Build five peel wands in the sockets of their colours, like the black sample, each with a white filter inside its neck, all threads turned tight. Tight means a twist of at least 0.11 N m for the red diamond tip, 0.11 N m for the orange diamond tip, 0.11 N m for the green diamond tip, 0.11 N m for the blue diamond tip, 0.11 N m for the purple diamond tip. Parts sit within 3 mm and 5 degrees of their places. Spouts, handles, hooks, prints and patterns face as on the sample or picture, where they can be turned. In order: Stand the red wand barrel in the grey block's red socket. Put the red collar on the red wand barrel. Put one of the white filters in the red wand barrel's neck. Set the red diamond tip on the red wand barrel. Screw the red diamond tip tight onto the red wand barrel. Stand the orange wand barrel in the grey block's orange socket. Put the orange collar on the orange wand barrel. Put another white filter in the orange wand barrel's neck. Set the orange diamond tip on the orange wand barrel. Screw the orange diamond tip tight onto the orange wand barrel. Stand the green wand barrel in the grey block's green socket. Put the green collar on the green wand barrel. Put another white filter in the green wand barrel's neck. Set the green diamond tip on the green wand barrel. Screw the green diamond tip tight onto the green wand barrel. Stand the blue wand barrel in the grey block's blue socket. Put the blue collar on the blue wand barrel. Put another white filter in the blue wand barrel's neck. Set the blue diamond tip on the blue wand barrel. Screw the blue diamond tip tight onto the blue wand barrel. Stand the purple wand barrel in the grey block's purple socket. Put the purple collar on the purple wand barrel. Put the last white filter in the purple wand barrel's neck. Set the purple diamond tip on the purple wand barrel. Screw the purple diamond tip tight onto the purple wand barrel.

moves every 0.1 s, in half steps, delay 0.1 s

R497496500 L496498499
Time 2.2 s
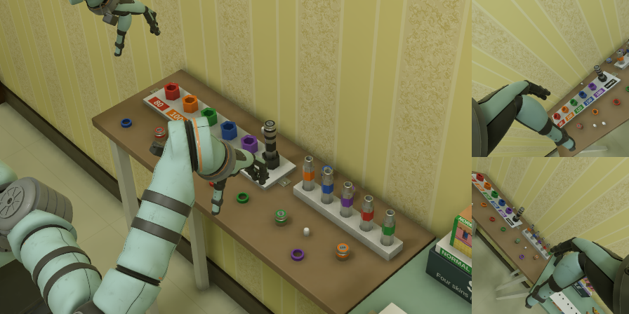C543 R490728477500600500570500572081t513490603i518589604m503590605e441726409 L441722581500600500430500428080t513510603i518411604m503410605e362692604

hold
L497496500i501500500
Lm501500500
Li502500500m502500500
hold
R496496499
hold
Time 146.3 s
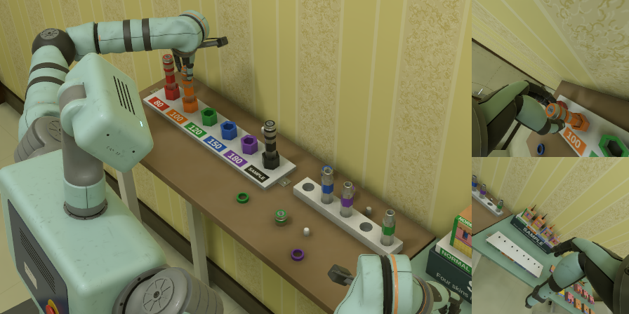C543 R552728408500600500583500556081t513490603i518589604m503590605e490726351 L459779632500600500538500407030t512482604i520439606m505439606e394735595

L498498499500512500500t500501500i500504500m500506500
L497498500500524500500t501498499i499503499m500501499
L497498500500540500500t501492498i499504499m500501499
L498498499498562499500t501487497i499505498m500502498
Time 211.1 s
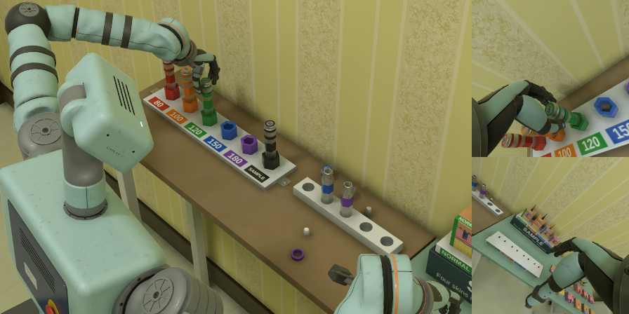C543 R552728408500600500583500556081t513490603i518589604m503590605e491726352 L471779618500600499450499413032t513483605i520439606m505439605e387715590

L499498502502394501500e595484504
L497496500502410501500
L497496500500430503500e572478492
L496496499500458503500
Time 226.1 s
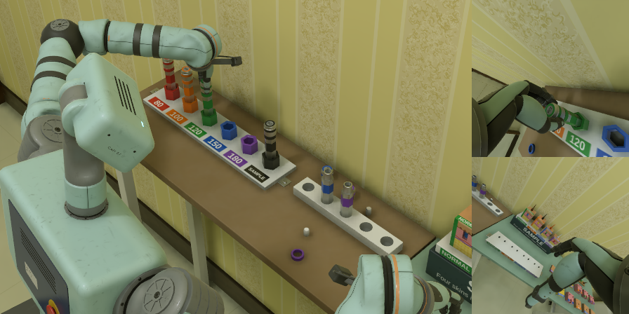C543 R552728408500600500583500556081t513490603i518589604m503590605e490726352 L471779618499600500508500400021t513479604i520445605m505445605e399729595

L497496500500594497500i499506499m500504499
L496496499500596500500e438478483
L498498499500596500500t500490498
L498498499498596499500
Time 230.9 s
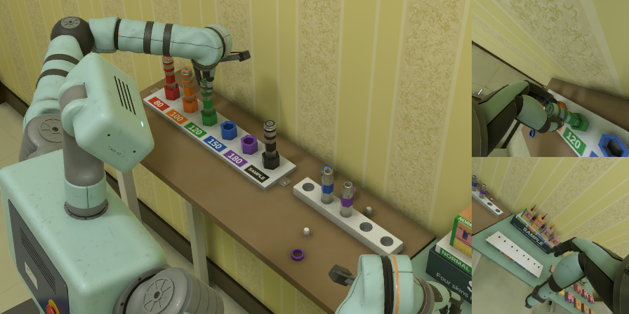C543 R552728407500600500583500556081t513490603i518589604m503590605e490726351 L471779618500600500535500406023t512478605i520443606m505442606e405728595

L497496500501530498500t501498499i499503499m500502499
L497498500500548500500t501492498i499503499m500502499
L497498500500570500500t501486497i499503498m500502498
L496496499500586500500t500487497m500503499
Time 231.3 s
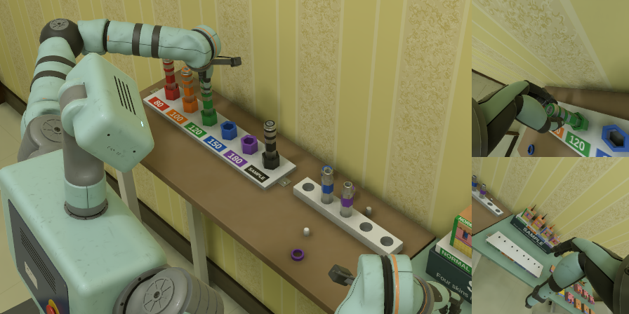C543 R552728408500600500583500556081t513490603i518589604m503590605e490726352 L471780618500600500507500400021t513479604i520445606m505444605e399729595

L496496499498594499500i499505498m500504498
L497498500498596499500m500505498
L497498500498596499500
L497496500500596497500i499506499
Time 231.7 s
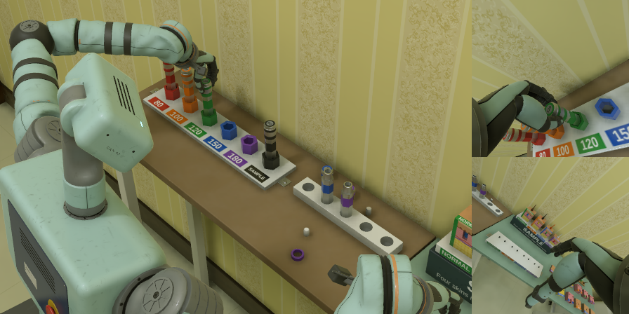C543 R552728407500600500583500556081t513490603i518589604m503590605e490726352 L471780618499600500441499420020t513477604i520444605m505444605e384727593

L497496500500596497500
L499496502498594499500
L499496502498594499500
L500496500500594497500
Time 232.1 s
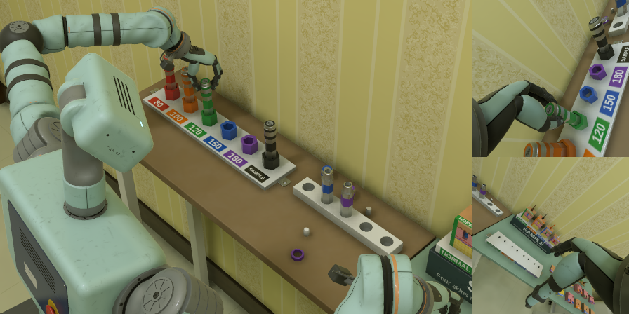C543 R552728408500600500583500556081t513490603i518589604m503590605e490726352 L471780618499600500402499478020t513477604i520444605m505444605e379726591

L498496499498596499500
L498496499498596499500e559538518
L498496499498596499500
L500496497500592500500t499490498
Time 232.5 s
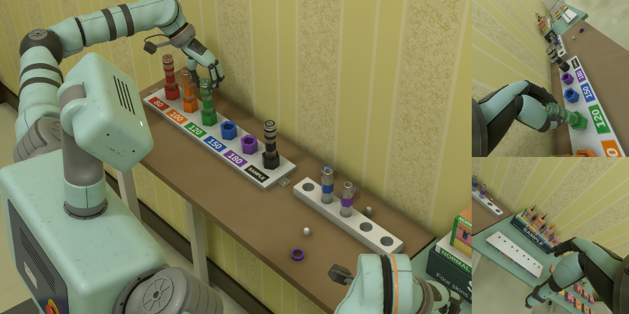C543 R552728408500600500583500556081t513490603i518589604m503590605e490726352 L470780619500600500412500548020t513477604i520444606m505444605e387734594

L500496497500576500500
L498496499502556501500
L498496499502530501500
hold
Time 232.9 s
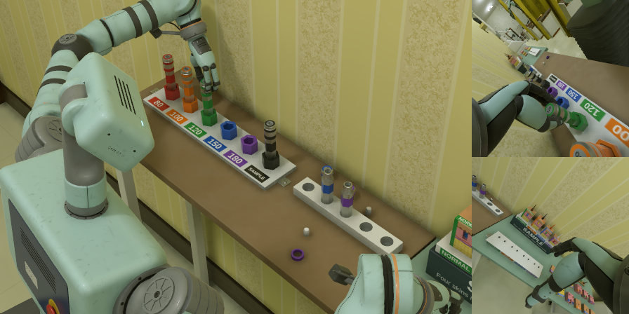C543 R552728408500600500583500556081t513490603i518589604m503590605e490726352 L471780619501600500447500585020t512477605i520445605m505444605e403739596

hold
hold
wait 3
L497494498
hold
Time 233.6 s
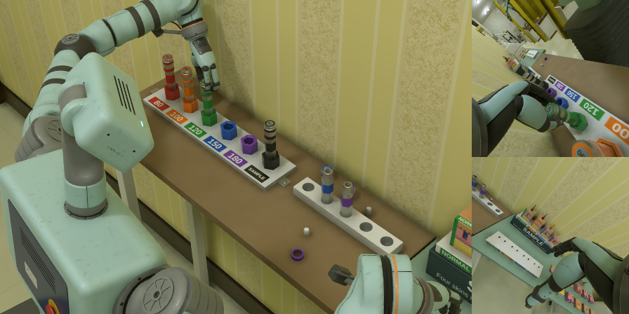C543 R552728408500600500583500556081t513490603i518589604m503590605e490726351 L471780619500600500448500585020t512477605i520445605m505444605e404739596

hold
L498496499500498500500t500492498i500504499m500503499
L498496499500496500500t500497500i500501500m500501500
L497496498500492500500t500501500i500499500m500499500
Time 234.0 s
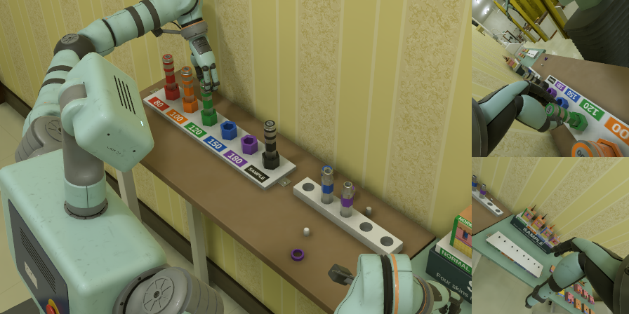C543 R552728408500600500583500556081t513490603i518589604m503590605e490726351 L471779618500600500448500585020t512477605i520445605m505444605e404739596

L497496498500484500500t500501500i500499500m500499500
L498496499500464500500t500502500i500498500m500498500
L498496499500444500500t500502500i500497500m500498500
L497496498500422500500t500505500i499495500m500495500
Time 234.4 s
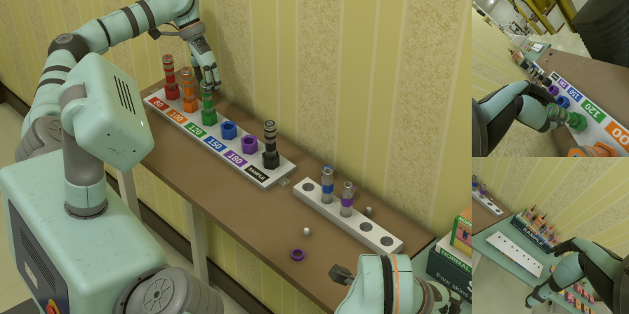C543 R552728408500600500583500556081t513490603i518589604m503590605e490726351 L471779618500600500435500576024t512479605i520443606m505442605e399739596

L496498499501404498500t501504500m500496500
L498498499501398498500i500498500m500498500
L498496499501396498500
L498496499501396498500
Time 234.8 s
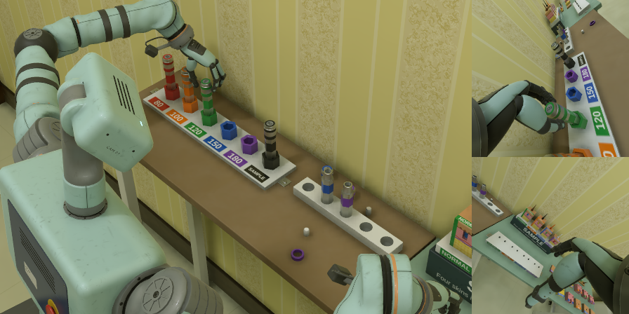C543 R552728408500600500583500556081t513490603i518589604m503590605e490726351 L470779618499600500402499519032t512483605i520438606m505438605e383732593

L500498497498398499500
L500498497498398499500
L500496500501396498500
L499496502503394500500e542510514
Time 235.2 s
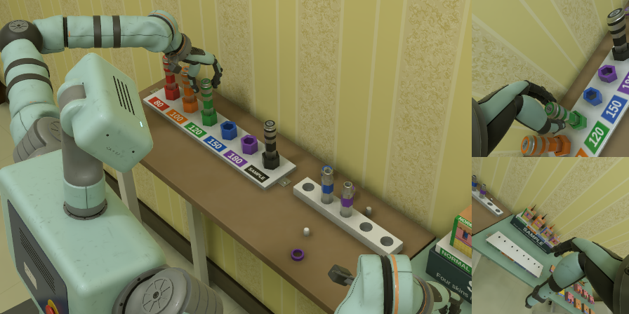C543 R552728407500600500583500556081t513490603i518589604m503590605e491726352 L470780618499600499417499445032t513483605i520438606m505438605e379726591

L499496502503394500500
L500496500502394501500
L500496500502398501500
L498496499502418501500
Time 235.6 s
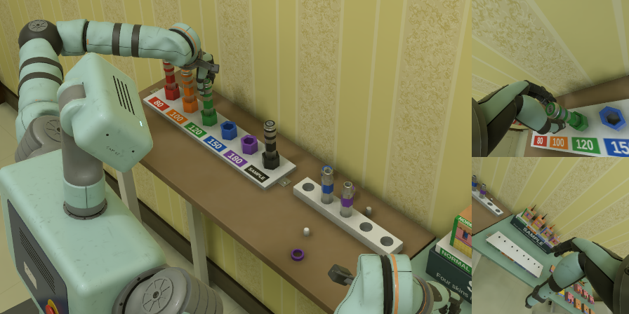C543 R552728408500600500583500556081t513490603i518589604m503590605e490726352 L471780618501600499481499402032t513483605i520438606m505438605e391728594

L497496500502440501500
L496496499500468503500
L496496499500490503500
hold
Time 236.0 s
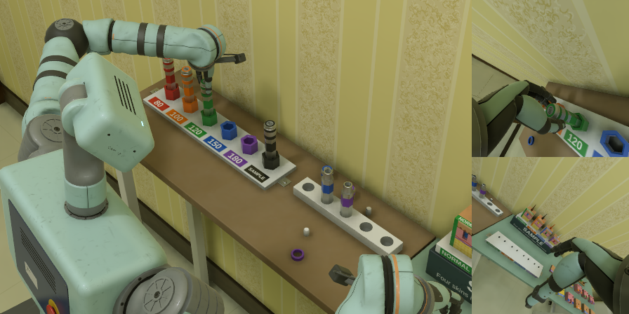C543 R552728408500600500583500556081t513490603i518589604m503590605e490726351 L471779618500600500527500404032t513483605i520438606m505438605e402729595

L498498499
Lt500495500i500504500m500503500
L500498500500502500500t500493500i500506500m500509500
L497498500500506500500t500493500i500507500m500508500
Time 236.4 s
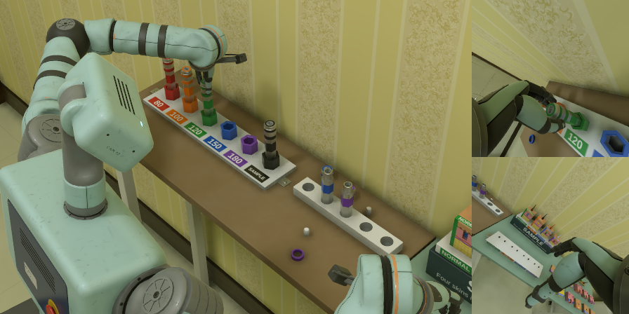C543 R552728407500600500583500556081t513490603i518589604m503590605e490726351 L471779618500600500527501404031t513483605i520439606m505439605e402729595

L496498499500510500500t500494500i500507500
L497496500498514499500t500497499i500502499m500501499
L498498499498530499500t500493498i499503499m500502499
L498498499500550500500t501488496i499504498m500504498
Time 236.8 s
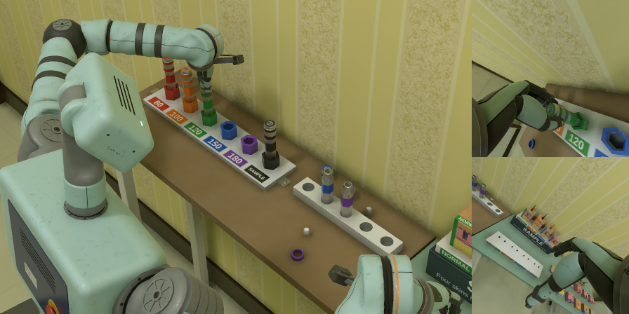C543 R552728407500600500583500556081t513490603i518589604m503590605e490726351 L471779618500600500518500402022t513479605i521444606m505445605e400729595

L497498500500576500500t501491498m500503499e439492491
L496498499498596499500t500491498m500504499
L496496499500604497500t500490498i499505499
L497498500500606497500t500489497i499506498m500505498
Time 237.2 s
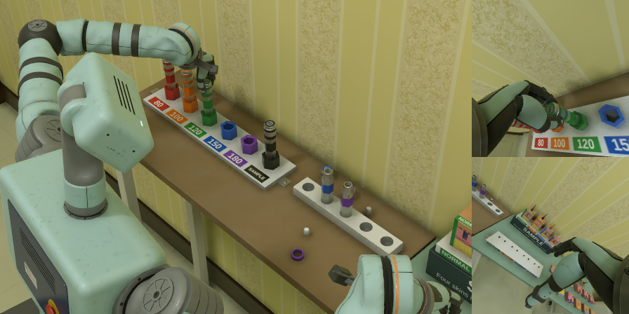C543 R552728407500600500583500556081t513490603i518589604m503590605e490726351 L471780618499600500458499409020t513477605i520444605m505445605e388728594

L497498500498608499500
L498498499498608499500
L499496502500606497500i499506499
L499496502500606497500
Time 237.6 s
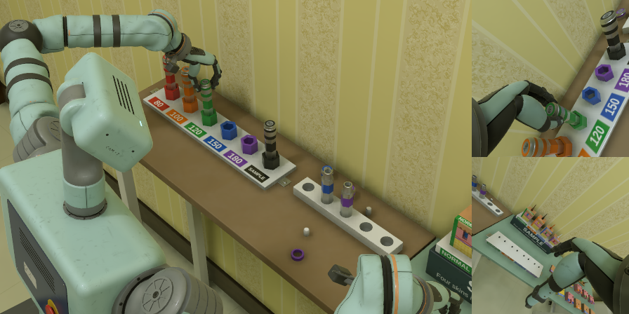C543 R552728408500600500583500556081t513490603i518589604m503590605e490726351 L470780618499600500409499458020t513477604i520444605m505445605e379726591

L500496500498606499500
L498496499498606499500
L498496499498608499500
L500496497500604500500
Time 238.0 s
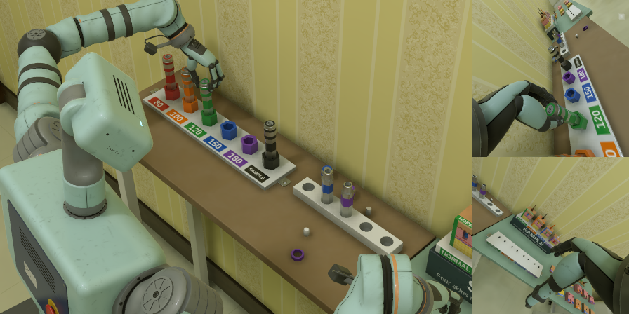C543 R552728408500600500583500556081t513490603i518589604m503590605e490726351 L470780619500600500411500545020t513477604i520444605m505445605e386734594

L500496497501586498500
L500496497502562501500
L497496498502532501500
L497496498502510501500
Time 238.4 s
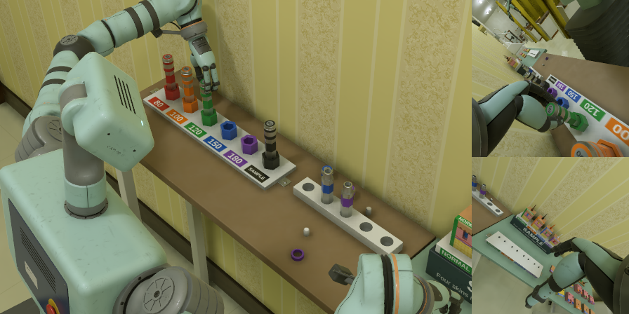C543 R552728408500600500583500556081t513490603i518589604m503590605e490726351 L471780618501600499449501586020t513477604i520444606m505445605e403740596

hold
hold
hold
L498496499500498500500t499492498i499505499m500503499
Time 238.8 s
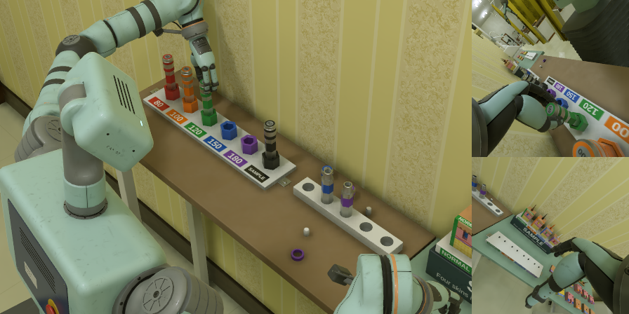C543 R552728408500600500583500556081t513490603i518589604m503590605e490726351 L471780618500600500451500587020t513477604i520444605m505445605e405740596

L498496499500494500500t500497500i500502500m500501500e499492502
L498496499500490500500t500501500i500499500m500499500
L498496499500484500500i500499500m500499500
L498496499500466500500t500502500i500498500m500498500
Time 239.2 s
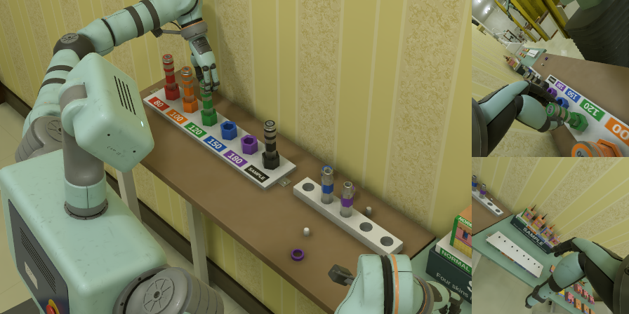C543 R552728408500600500583500556081t513490603i518589604m503590605e490726351 L471779618500600500446500584022t513479605i521443606m505444605e404739596

L497496498500444500500t500502500i500497500m500498500
L496498499500424500500t500504500i500495500m500495500
L496498499500412500500
L498496499501408498500i499498500
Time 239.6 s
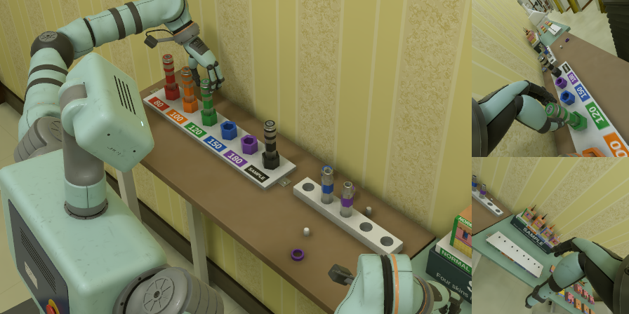C543 R552728408500600500583500556081t513490603i518589604m503590605e490726352 L471780618499600500418500558027t513481605i521440606m505441605e392736595

L498496499501406498500m500499500
L498498499500406500500
L500498497500406500500
L500498497501406498500
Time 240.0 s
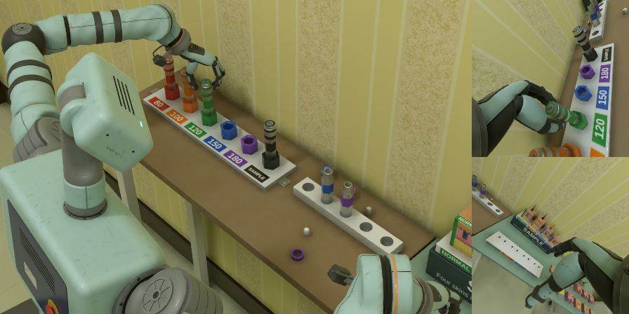C543 R552728408500600500583500556081t513490603i518589604m503590605e490726352 L470780619499600500400499491032t513483605i520438606m505438605e380728592

L498496499501406498500
L500496500501406498500
L499496502501404498500
L499496502500404500500
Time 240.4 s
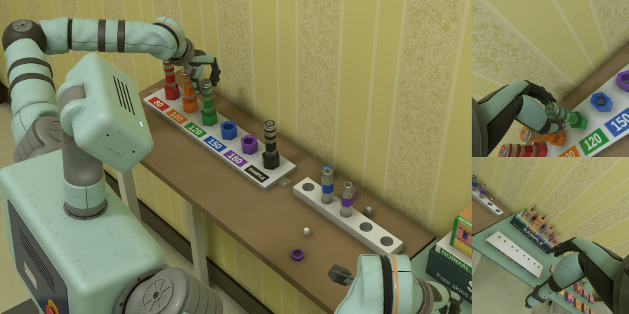C543 R552728407500600500583500556081t513490603i518589604m503590605e491726352 L471780618500600500437500422032t513483605i520438606m505438605e381726592

L499496502500408500500e567510518
L497496500502424501500
L498496499502444501500
L498498499502470501500
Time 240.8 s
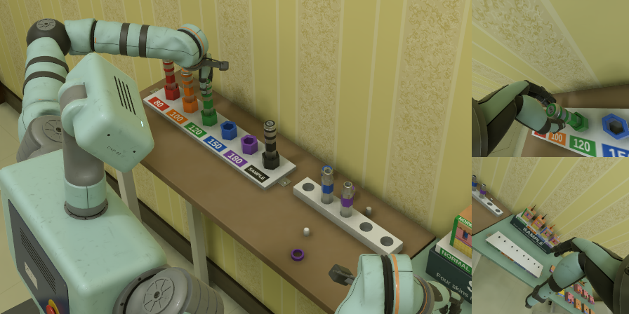C543 R552728408500600500583500556081t513490603i518589604m503590605e491726352 L471779618501600500494500400032t513483605i520438606m505438605e392728594

hold
hold
hold
hold
L498498499
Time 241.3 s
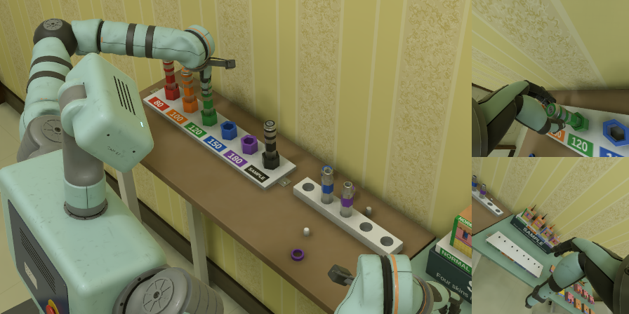C543 R552728407500600500583500556081t513490603i518589604m503590605e490726352 L471779618500600501502501400032t513483605i520438606m505438605e396728595

L498500499
hold
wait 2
L497496500500502500500t500494500i500507500m500506500
L497496500500504500500m500511500
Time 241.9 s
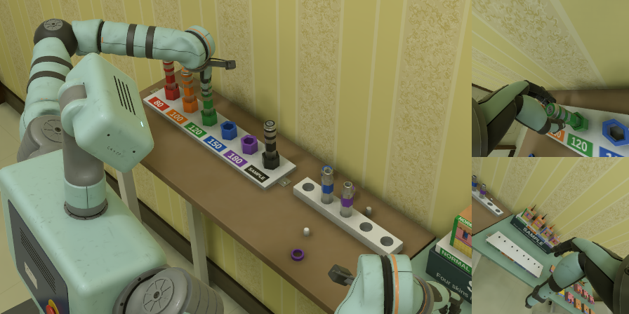C543 R552728408500600500583500556081t513490603i518589604m503590605e490726352 L471780618500600501502501400032t513483605i520438606m505438605e396729595

L498498499500508500500t500494500i500507500m500505500
L498498499500516500500t500497500i500506500m500506500
L497498500500532500500t500492498i500505499m500502499
L497498500498550499500t501485495i499507497m500505497
